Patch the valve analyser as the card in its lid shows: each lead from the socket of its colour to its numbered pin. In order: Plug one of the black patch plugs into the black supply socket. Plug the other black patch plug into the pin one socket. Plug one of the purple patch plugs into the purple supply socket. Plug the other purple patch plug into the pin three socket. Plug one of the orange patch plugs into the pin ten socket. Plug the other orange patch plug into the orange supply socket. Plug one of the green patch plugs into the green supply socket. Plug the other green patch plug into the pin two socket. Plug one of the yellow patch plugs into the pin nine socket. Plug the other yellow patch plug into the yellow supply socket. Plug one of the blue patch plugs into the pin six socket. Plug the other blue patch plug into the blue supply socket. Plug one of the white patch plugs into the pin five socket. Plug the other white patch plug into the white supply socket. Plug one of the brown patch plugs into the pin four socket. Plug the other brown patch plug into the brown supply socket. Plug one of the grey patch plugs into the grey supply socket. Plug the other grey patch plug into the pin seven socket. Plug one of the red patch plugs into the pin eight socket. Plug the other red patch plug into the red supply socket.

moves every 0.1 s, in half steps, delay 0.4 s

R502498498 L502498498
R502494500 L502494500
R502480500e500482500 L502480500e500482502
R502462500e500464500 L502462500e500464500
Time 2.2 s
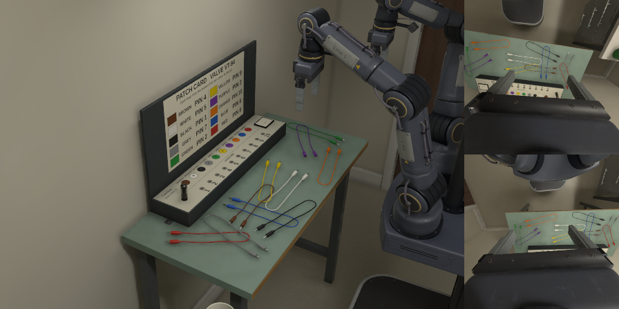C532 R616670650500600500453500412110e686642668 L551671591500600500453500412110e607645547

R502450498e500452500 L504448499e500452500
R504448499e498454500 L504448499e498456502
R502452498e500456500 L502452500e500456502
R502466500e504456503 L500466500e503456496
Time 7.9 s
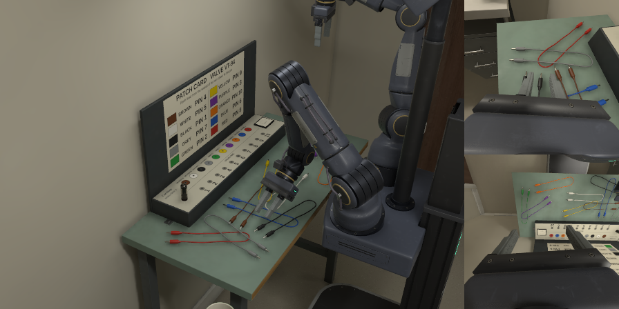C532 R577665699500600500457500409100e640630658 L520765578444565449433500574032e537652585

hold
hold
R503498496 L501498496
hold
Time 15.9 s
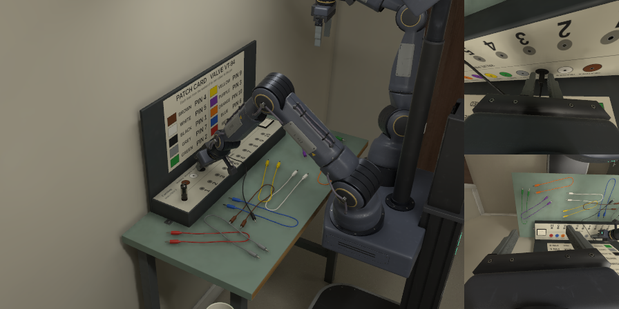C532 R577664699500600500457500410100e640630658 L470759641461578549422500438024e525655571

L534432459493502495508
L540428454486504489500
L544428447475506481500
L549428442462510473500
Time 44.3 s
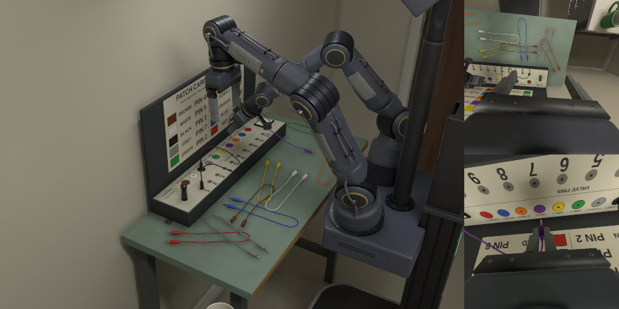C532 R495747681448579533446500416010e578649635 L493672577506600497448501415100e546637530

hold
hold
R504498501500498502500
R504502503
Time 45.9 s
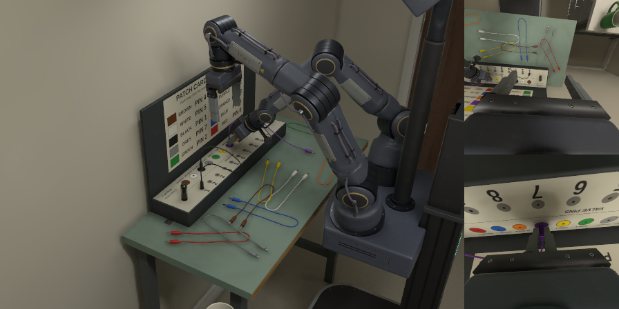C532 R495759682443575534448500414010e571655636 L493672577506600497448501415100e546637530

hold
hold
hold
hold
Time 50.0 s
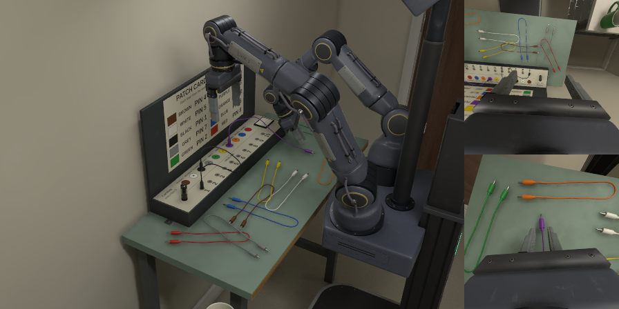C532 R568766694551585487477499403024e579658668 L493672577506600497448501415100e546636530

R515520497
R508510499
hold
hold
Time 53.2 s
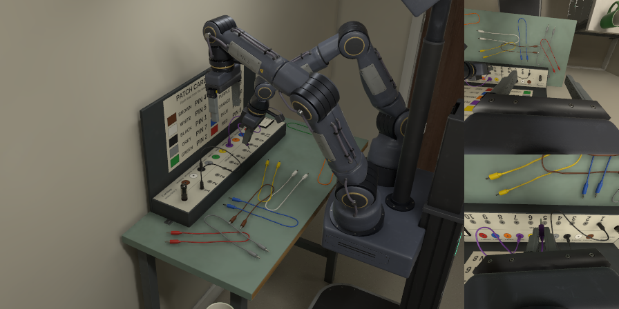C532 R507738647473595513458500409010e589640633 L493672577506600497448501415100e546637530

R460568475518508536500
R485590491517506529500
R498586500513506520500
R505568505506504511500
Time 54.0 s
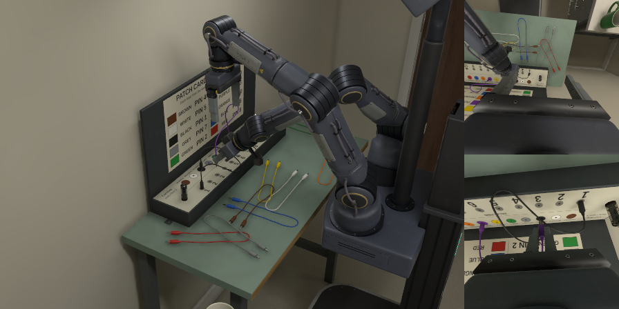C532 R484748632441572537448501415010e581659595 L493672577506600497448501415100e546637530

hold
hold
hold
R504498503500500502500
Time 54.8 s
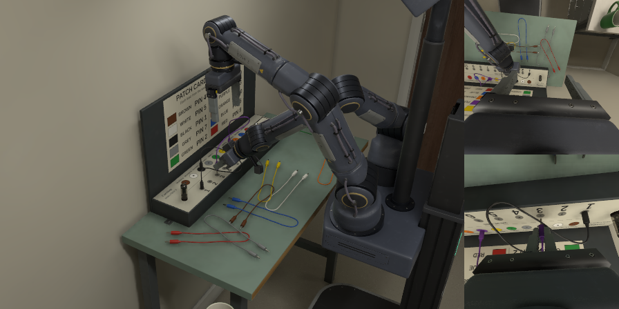C532 R484753632440571537448501415010e579664591 L493672577506600497448501415100e546637530

hold
hold
hold
hold
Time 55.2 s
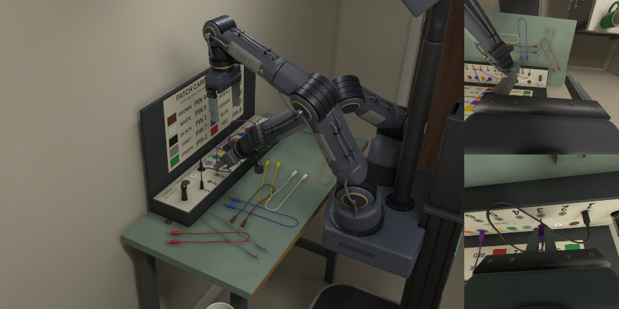C532 R484753633440570537448500415010e579664591 L493672577506600497448501415100e546637530

hold
hold
hold
R504506501
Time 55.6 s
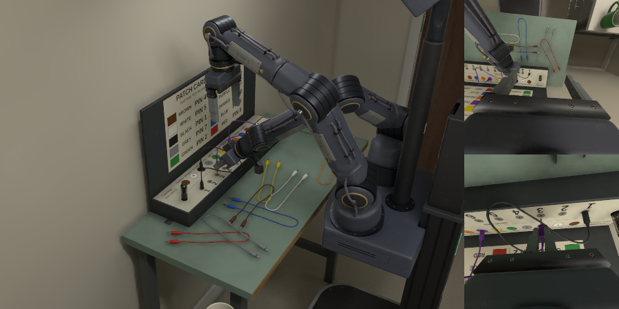C532 R484753633440571537448500415010e579664591 L493672577506600497448501415100e546637530

R504514501498500498500
R504522501
R502524500
R504526501
R504526499
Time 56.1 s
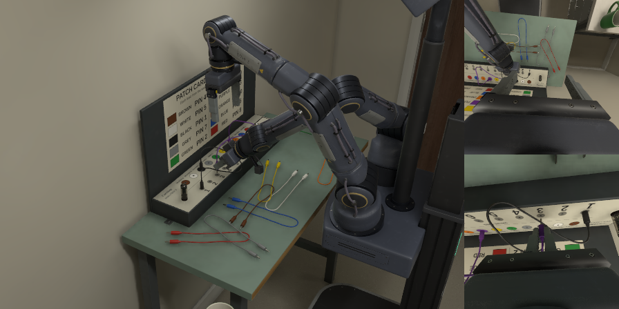C532 R484754633440571537448500415010e579664590 L493672577506600497448501415100e546637530

R504528499
R504532499
R506528501
R506526501
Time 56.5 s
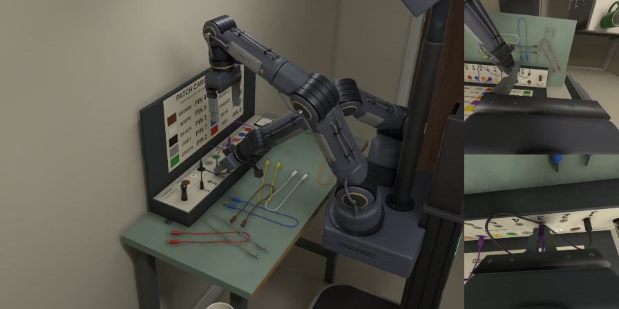C532 R484758633440571537447500415010e577667590 L493672577506600497448501415100e546637530

R504514501
R504500501497500495500
R504498501
hold
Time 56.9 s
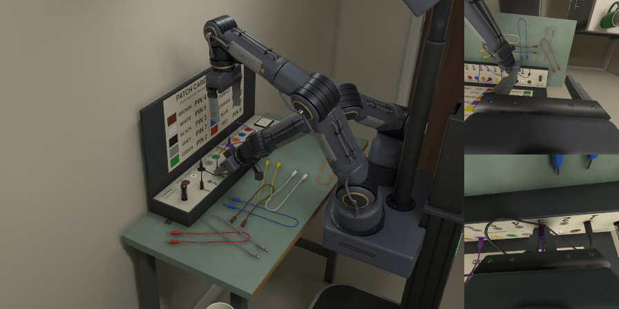C532 R484759632439570538448500415010e577669588 L493672577506600497448501415100e546637530

R504498501
hold
hold
hold
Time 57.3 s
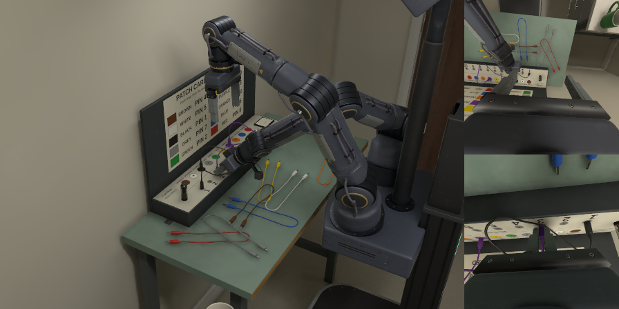C532 R484759632440571537448500415010e577668589 L493672577506600497448501415100e546637530

hold
hold
hold
hold
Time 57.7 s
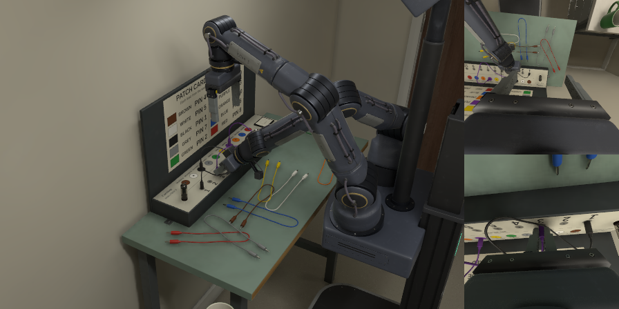C532 R484759633440571537448500415010e577668590 L493672577506600497448501415100e546637530

hold
hold
hold
hold
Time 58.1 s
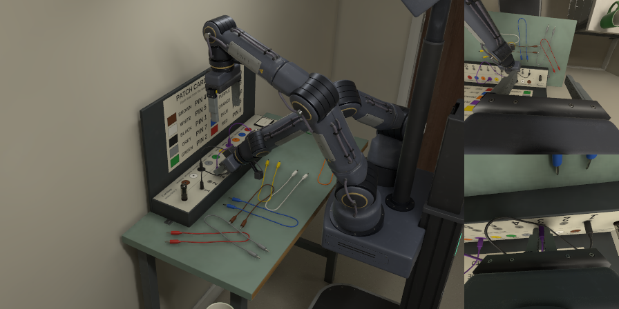C532 R484759633440571537448500415010e577668590 L493672577506600497448501415100e546637530

hold
hold
hold
hold
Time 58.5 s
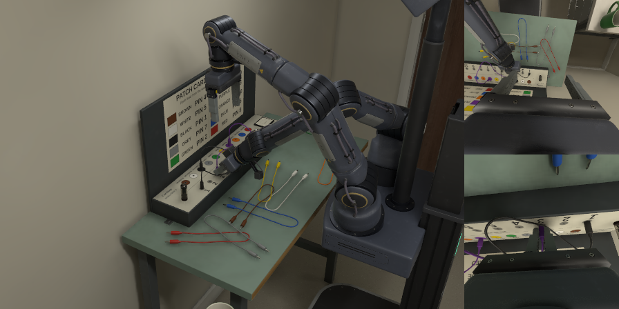C532 R484759633440571537448500415010e577668590 L493672577506600497448501415100e546637530

hold
hold
hold
hold
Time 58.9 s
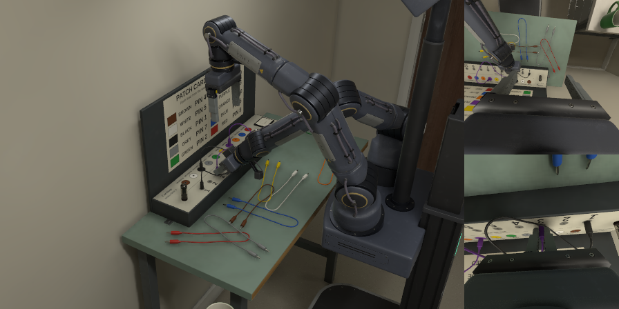C532 R484759633440571537448500415010e577668590 L493672577506600497448501415100e546637530

hold
hold
hold
hold
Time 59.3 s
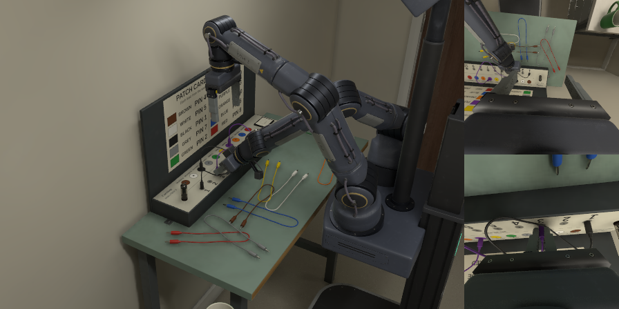C532 R484759633440571537448500415010e577668590 L493672577506600497448501415100e546637530

R504498501500500500514
hold
hold
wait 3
R507492497
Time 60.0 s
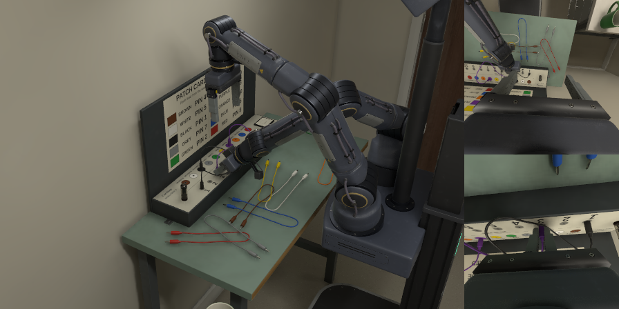C532 R484759633440571537448500415017e577668590 L493672577506600497448501415100e546637530

R518480491500498500500
R531460483498498498508
R543444475499496496500
R548430472497492493500
R545418473494486489500
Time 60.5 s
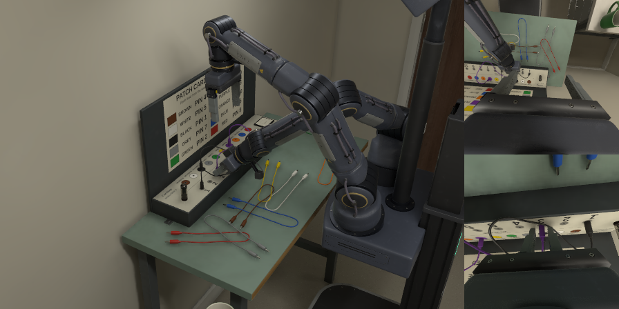C532 R485759632440571537448500415024e577667590 L493672577506600497448501415100e546637530

R540412483489478480500
R534408494487468471500
R546424514486460463500
R569464536488456461500
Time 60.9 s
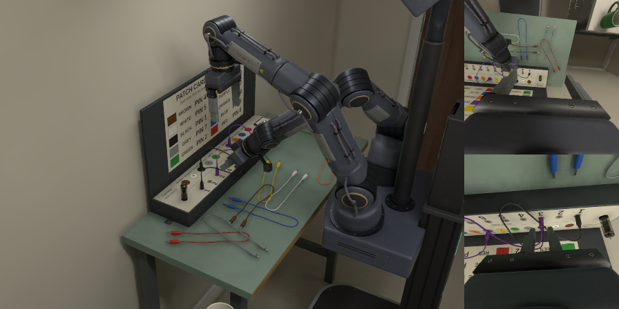C532 R492749627441573534451501413029e586657591 L493672577506600497448501415100e546637530

R588502552491456460500
R599522560495456460500
R606532565497456459500e517496588
R606536567499458459500
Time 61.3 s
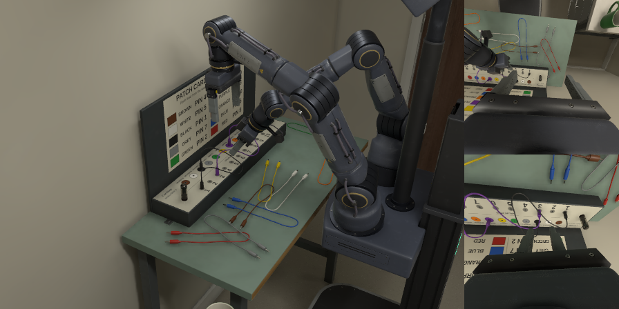C532 R500732626450585516470501405032e595638617 L493672577506600497448501415100e546637530

R604534569503458460500
R607534574507458459500
R607534572511458459500
R605532573513458462500
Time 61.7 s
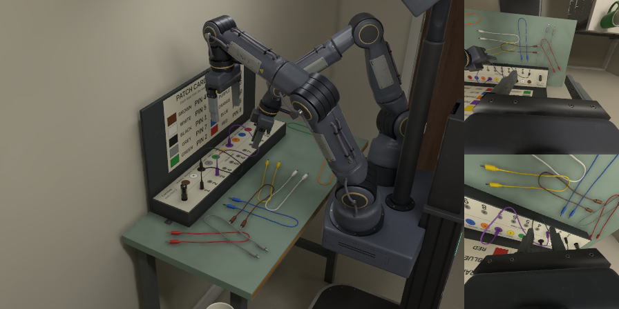C532 R519734638473596501501501400032e600634641 L493672577506600497448501415100e546637530

R605532575517458462500
R602530577518458465500
R598530576520458467500
R598528576524458468500
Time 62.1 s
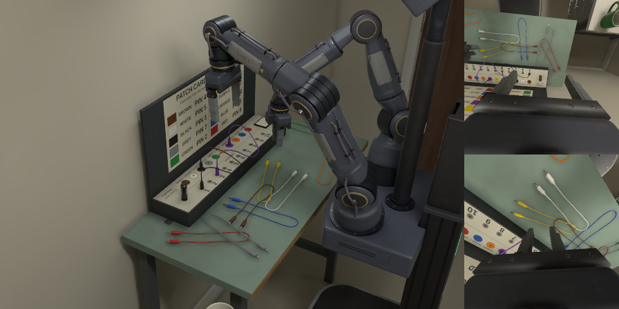C532 R540741652501600501531500405032e602635651 L493672577506600497448501415100e546637530

R600530578528458468500
R596526578529458473500e481504480
R596526580531458475500
R594526579532458477500
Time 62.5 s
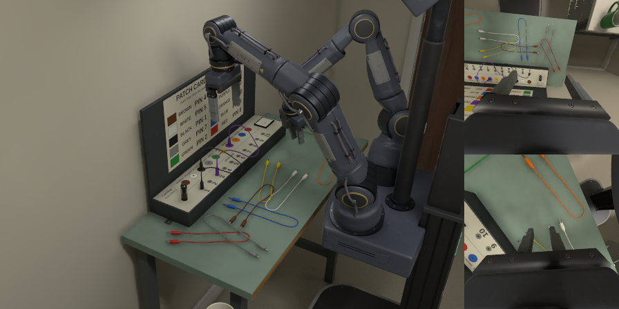C532 R560748667523596516557500418032e602636653 L493672577506600497448501415100e546637530

R579532569534460480500
R562544553531462483500
R539550533526468488500
R518546513517478493500
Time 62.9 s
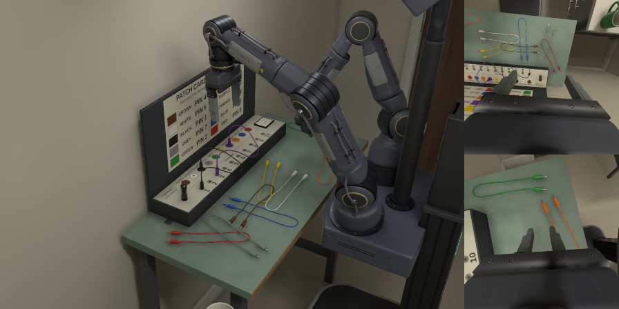C532 R580754684533584543579500439032e599636651 L493672577506600497448501415100e546636530

R506532503511488496500
R502516498
hold
hold
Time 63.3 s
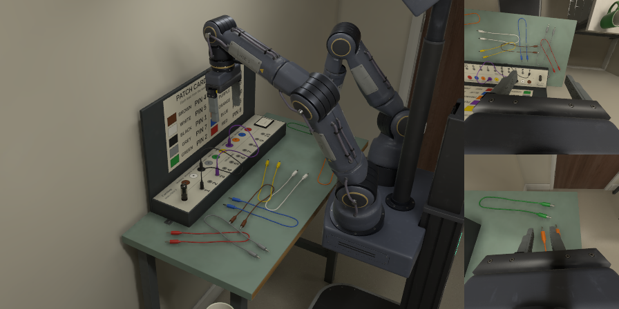C532 R593762695528568567592500462032e582645641 L493672577506600497448501415100e546636530

hold
R502508500502498500492
R502516500
R502530500
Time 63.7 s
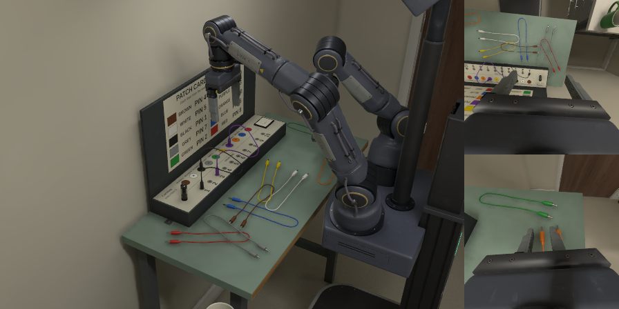C532 R594767695526564572594499467032e574653637 L493672577506600497448501415100e546636530

R500536500500500502500
R500534500
R500524500
R502514500
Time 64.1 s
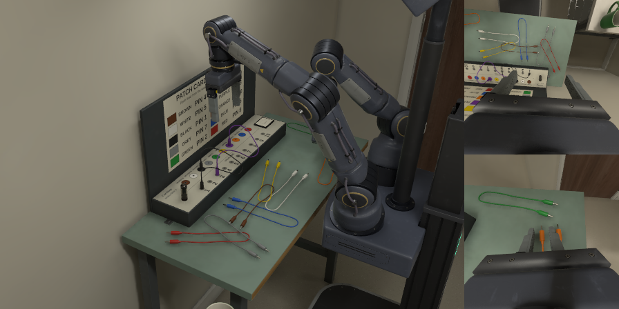C532 R594769695525564573595500468024e572655636 L493672577506600497448501415100e546636530

R502506500500498500476
R502500500
hold
hold
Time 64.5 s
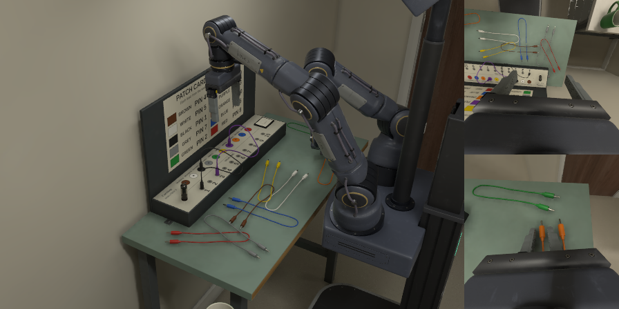C532 R593775695525564573595500468024e566662636 L493672577506600497448501415100e546636530

hold
hold
R502498500
R502486500496504501500
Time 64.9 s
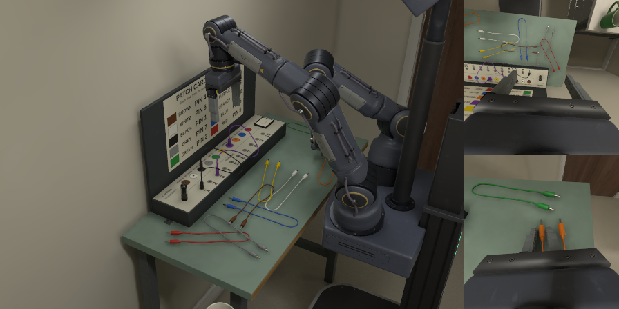C532 R593776695524564573595500468013e565663636 L493672577506600497448501415100e546636530

R500468500491508505500
R494446501482516509500
R484434501474524512500
R465446504467532516500
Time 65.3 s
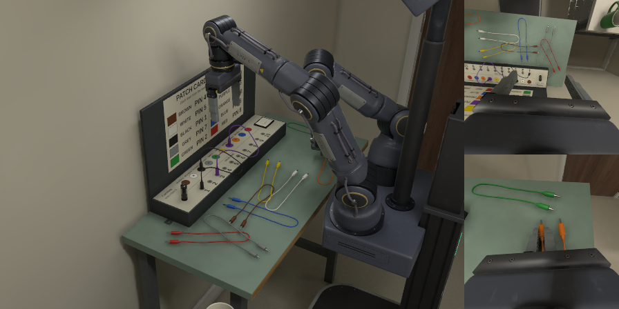C532 R593775695524564573595500468010e565663636 L493672577506600497448501415100e546636530

R446464505462536522500
R436476505461538526500
R432476504463538528500
R428474506464538530500
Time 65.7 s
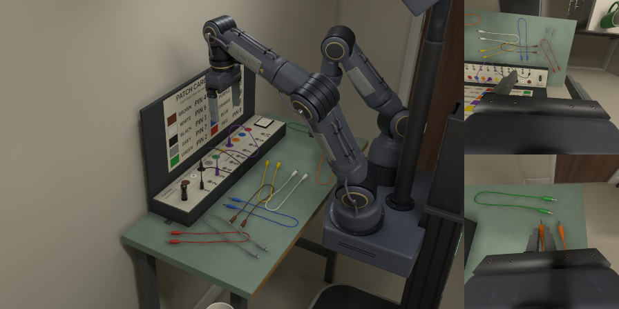C532 R591764695528575559590501456010e581647644 L493672577506600497448501415100e546636530

R430476506466536533500
R430474506469538535500
R428474508471538538500
R424472507475538540500
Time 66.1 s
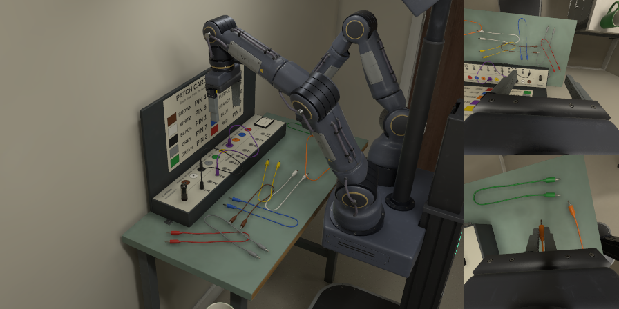C532 R577759697525592529574501433010e600639662 L493672577506600497448501415100e546636530

R425472509477538541500
R423470511481538541500
R425470513482538544500
R423468513486538546500
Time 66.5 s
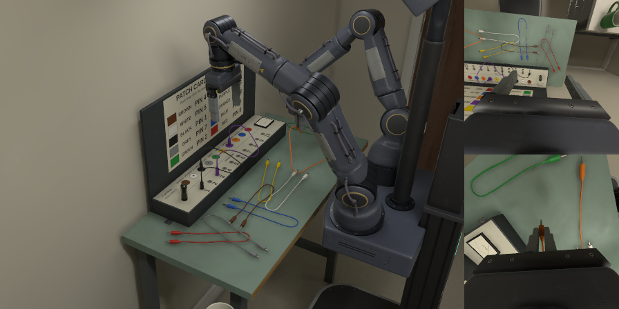C532 R562754698505600504554501416010e608640671 L493672577506600497448501415100e546636530

R424466517490538547500
R429474514492538545500
R433488513494538546500
R450518507497530538500
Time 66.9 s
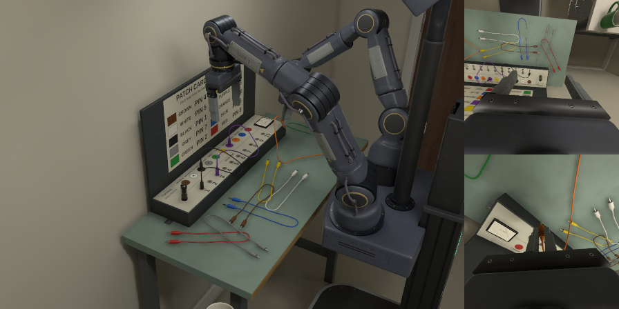C532 R546748701475597493529500404010e613641676 L493672577506600497448501415100e546636530

R469540505501524531500
R487546502501516518500
R498538500
R503520496
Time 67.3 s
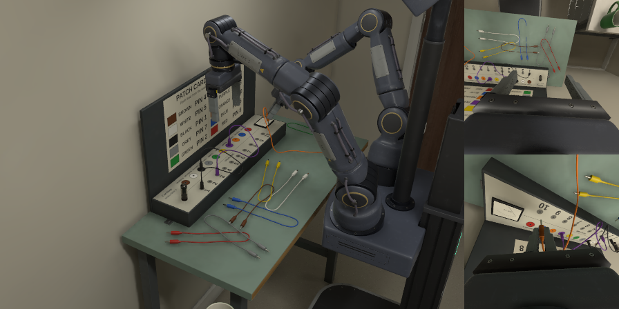C532 R531744704445584499503500400010e617642680 L493672577506600497448501415100e546636530

R503508496
hold
hold
hold
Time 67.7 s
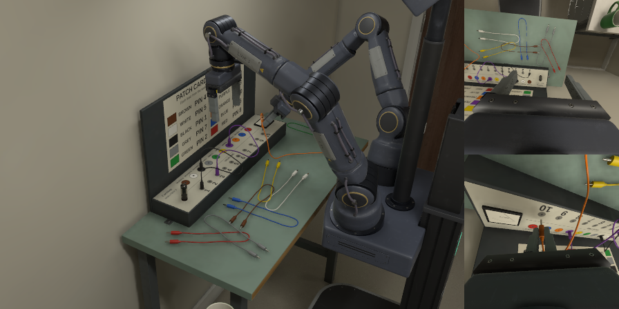C532 R528752705436577505493500400010e618649689 L493672577506600497448501415100e546636530

R502498498500500502500
R502504498
R503512496500500502500
R501518496500498502500
R500522498
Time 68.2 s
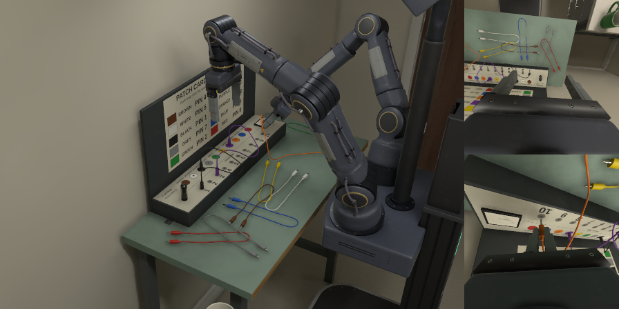C532 R528753704437577504494500400010e618650690 L493672577506600497448501415100e546636530

R500524500500500502500
R502526498
R502528498
R502532498
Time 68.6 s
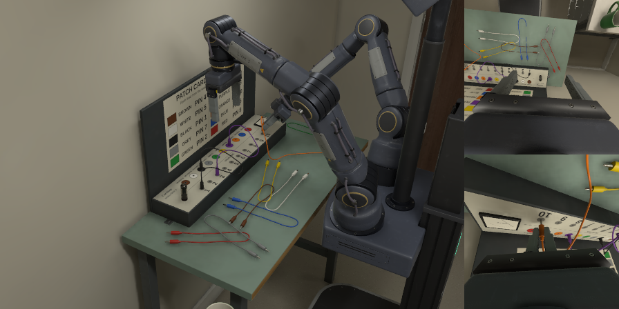C532 R529756704435576504494500400010e619652692 L493672577506600497448501415100e546636530

R502528498
hold
R502522498
R502508498
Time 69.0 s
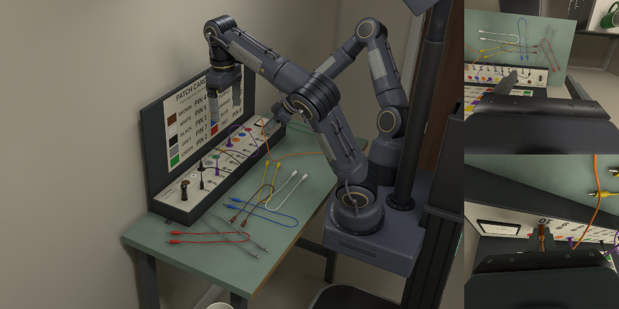C532 R529759704434575504494500400010e619657696 L493672577506600497448501415100e546636530

R502500498
hold
hold
hold
